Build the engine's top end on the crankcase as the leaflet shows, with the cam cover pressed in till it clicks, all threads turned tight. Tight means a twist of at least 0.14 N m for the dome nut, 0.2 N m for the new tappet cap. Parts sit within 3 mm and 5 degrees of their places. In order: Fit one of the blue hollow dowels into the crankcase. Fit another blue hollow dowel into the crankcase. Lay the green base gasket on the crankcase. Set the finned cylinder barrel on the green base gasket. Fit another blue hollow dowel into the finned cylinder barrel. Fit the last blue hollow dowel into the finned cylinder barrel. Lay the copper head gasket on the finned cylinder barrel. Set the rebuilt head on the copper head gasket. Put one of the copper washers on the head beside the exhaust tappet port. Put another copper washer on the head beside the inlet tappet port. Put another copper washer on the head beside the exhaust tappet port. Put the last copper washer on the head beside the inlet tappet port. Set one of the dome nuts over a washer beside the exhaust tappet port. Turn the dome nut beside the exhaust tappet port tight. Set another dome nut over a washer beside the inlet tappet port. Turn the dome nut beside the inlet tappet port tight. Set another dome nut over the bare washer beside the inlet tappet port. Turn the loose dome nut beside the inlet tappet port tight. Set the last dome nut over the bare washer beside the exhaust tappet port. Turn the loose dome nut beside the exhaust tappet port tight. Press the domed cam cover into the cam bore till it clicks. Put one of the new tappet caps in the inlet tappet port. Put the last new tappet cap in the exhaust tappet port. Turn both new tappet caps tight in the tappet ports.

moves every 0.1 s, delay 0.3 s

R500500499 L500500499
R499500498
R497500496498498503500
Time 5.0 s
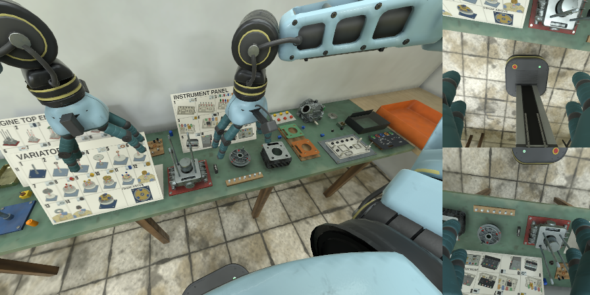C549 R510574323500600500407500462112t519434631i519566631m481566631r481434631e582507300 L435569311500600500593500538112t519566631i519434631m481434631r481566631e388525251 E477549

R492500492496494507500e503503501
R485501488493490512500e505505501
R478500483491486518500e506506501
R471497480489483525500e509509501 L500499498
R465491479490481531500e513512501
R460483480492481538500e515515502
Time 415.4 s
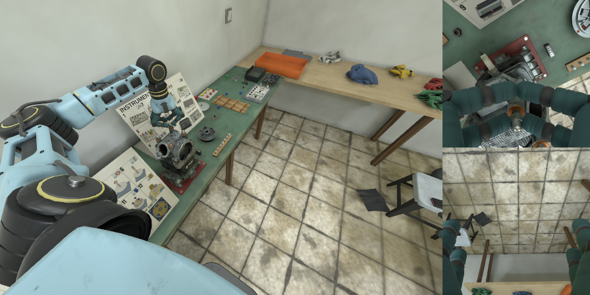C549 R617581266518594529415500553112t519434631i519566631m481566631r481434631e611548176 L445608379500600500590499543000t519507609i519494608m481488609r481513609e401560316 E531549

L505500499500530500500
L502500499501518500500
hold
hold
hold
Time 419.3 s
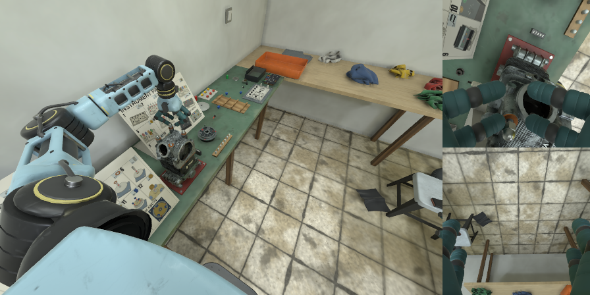C549 R617581266518594529415500553112t519434631i519566631m481566631r481434631e611548175 L450609381500600500599500485017t519517609i519483609m481482609r481517609e406564319 E531549

L497500484m500499500
L505500487
L513499491r500497498
L514500501
L508500509
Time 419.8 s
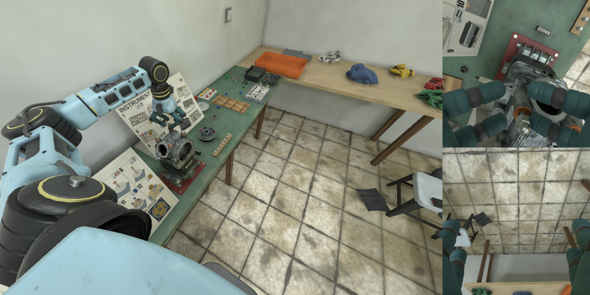C549 R617581266518594529415500553112t519434631i519566631m481566631r481434631e610548175 L446609378499600501599501486017t519517609i519483609m481483609r481520610e401561316 E531549

L504500513e511505509
L503500513m500502499
L494499509m500503499
L485499504
L484499496
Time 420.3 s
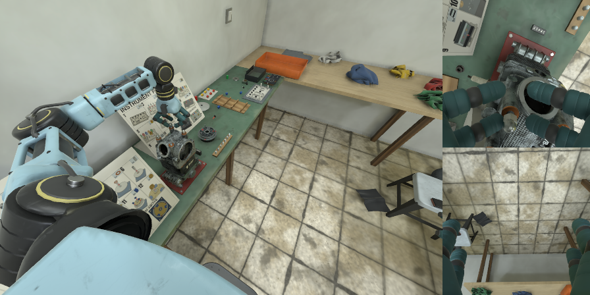C549 R617581266518594529415500553112t519434631i519566631m481566631r481434631e611547175 L450609379500600500599500485017t519517609i519483609m481481610r481517609e404563319 E531549

L491499490m500501500
L496499486m500499500
L497500485m500499500r500499500
L505500487
L513500492r500497499
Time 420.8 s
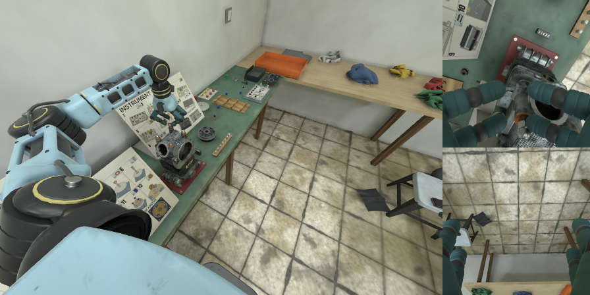C549 R617581266518594529415500553112t519434631i519566631m481566631r481434631e611548175 L446609381500600501599500485017t519517609i519483609m481484609r481518609e403561318 E531549

L513500500
L508500509r500499500
L504500513
L503499513m500502499
L495499509
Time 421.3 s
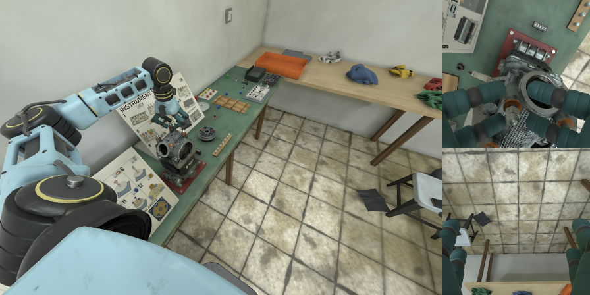C549 R617581266518594529415500553112t519434631i519566631m481566631r481434631e611547176 L450609377499600501599501485017t519517609i519483609m481483609r481517609e402561317 E531549

L485499504m500503499
L484499497m500501500
L491499490
L496500486
L497500484
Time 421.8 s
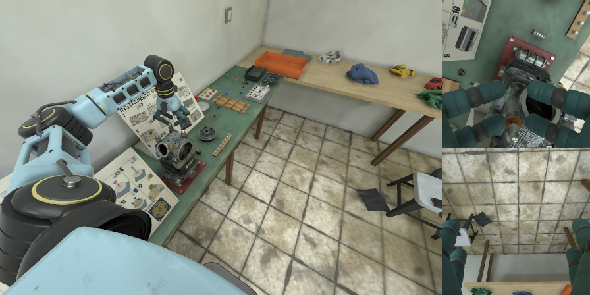C549 R617581266518594529415500553112t519434631i519566631m481566631r481434631e610547175 L448609382500600500599500485017t519517609i519483609m481483609r481517609e405563319 E531549

L505500486r500498499
L513499491r500497498
L513500501
L508500509
L504500513
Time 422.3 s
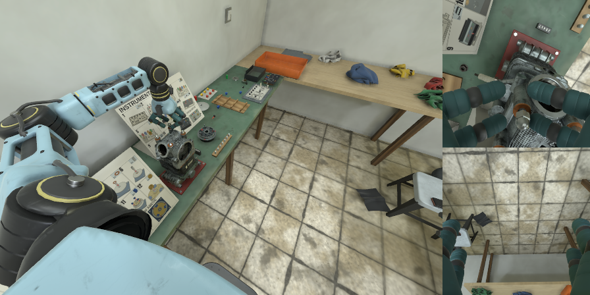C549 R617581266518594529415500553112t519434631i519566631m481566631r481434631e610548175 L446609377499600501599501486017t519517609i519483609m481483609r481519610e400560316 E531549

L503500513
L495500509
L485499504
L485499497
L491499490
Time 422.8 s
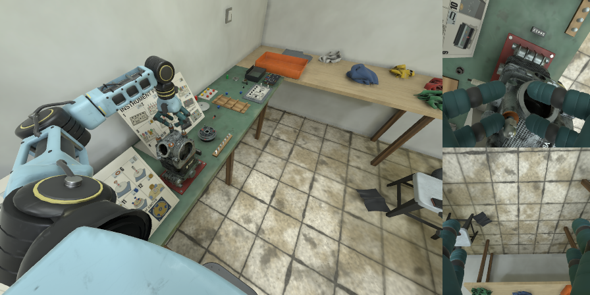C549 R617581266518594529415500553112t519434631i519566631m481566631r481434631e611547175 L450609380500600500599500485017t519517609i519483609m481481610r481517609e405563319 E531549

L496500486
L497500484r500499500
L505499486
L513499492
L513500501r500498499
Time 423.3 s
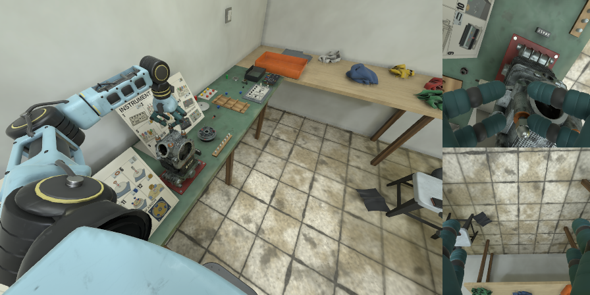C549 R617581266518594529415500553112t519434631i519566631m481566631r481434631e611548175 L446609380500600500599500486017t519517609i519483609m481483609r481519609e402561317 E531549

L508501509
L504500513
L504500513
L499499509
L494499504m500503498
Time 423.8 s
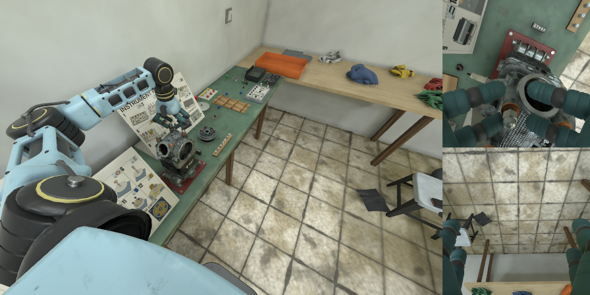C549 R617581266518594529415500553112t519434631i519566631m481566631r481434631e611547176 L450609378499600500599501485017t519517609i519483609m481481610r481517609e403562318 E531549

L492499500m500501499
hold
L498499499
hold
hold
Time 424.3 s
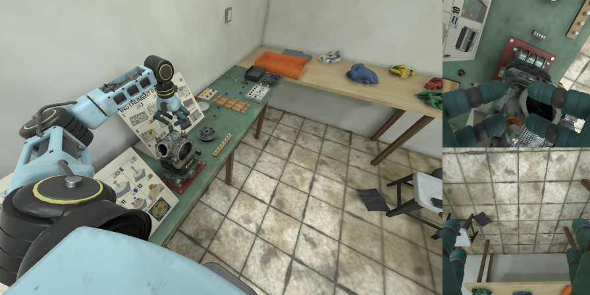C549 R617581266518594529415500553112t519434631i519566631m481566631r481434631e610548175 L449609382500600500599500485017t519517609i519483609m481483609r481517609e405564319 E531549

hold
L495498499
L491497498500500499500
L492498494
L496499489
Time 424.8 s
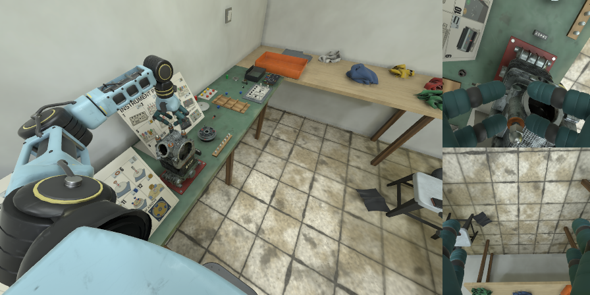C549 R617581266518594529415500553112t519434631i519566631m481566631r481434631e611547175 L449609382499600500599501485017t519517609i519483609m481483609r481517609e405563319 E531549

L497499486
L497499484r500499500
L505499487
L513499492
L514500501
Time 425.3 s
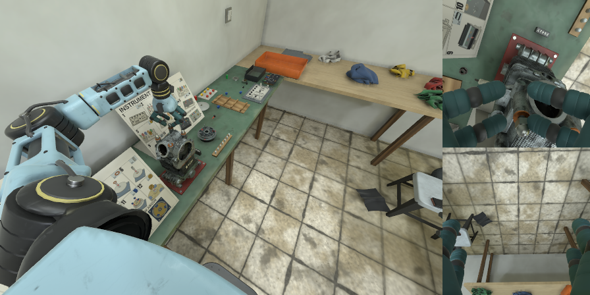C549 R617581266518594529415500553112t519434631i519566631m481566631r481434631e610547175 L446609379500600500599500486017t519517609i519483609m481483609r481519609e402561316 E531549

L508500509
L504501512
L503500513m500502500
L495500510m500503499
L486499505m500503499
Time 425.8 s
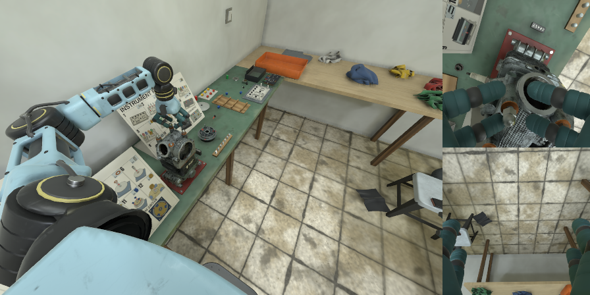C549 R617581266518594529415500553112t519434631i519566631m481566631r481434631e611547176 L450609378500600500599500485017t519517609i519483609m481481609r481517609e403562318 E531549

L485499497
L491499489m500501500
L495500485m500499500
L497500485m500499500
L505500487
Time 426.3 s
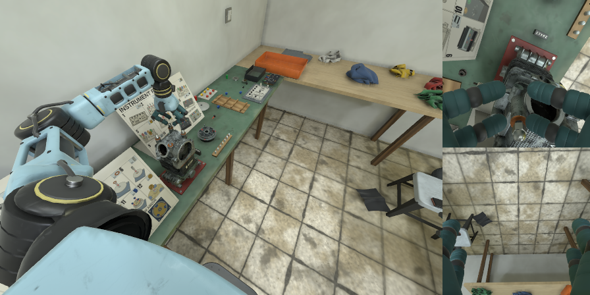C549 R617581266518594529415500553112t519434631i519566631m481566631r481434631e610548175 L447609381500600500599500485017t519517609i519483609m481483609r481517609e404563318 E531549

L513499492r500497498
L514499501r500498499
L508500509
L504500513
L503500513
